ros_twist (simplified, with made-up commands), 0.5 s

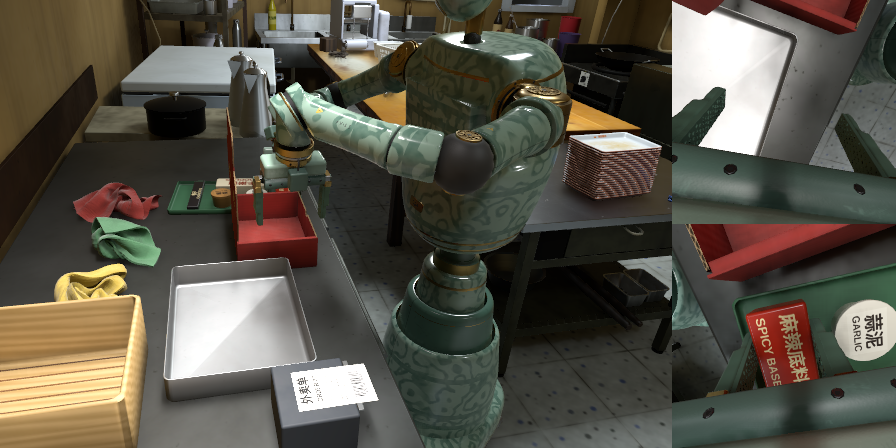R 400 -261 46, 6 21 -98, 97 -25 0, 49. L 515 159 193, -1 -14 -99, -100 6 0, 110. Base. Camera 788 1012 637, -35 -82 -46, -93 37 4

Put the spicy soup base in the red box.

right_twist: {linear: {x: 0.043, y: 0.076, z: 0.148}, angular: {x: -0.01, y: 0.00, z: -0.43}}
right_gripper: {position: 0.047}
left_twist: {linear: {x: 0.000, y: 0.000, z: 0.000}, angular: {x: 0.00, y: 0.00, z: 0.00}}
left_gripper: {position: 0.110}
cmd_vel: {linear: {x: 0.000, y: 0.000}, angular: {z: 0.000}}
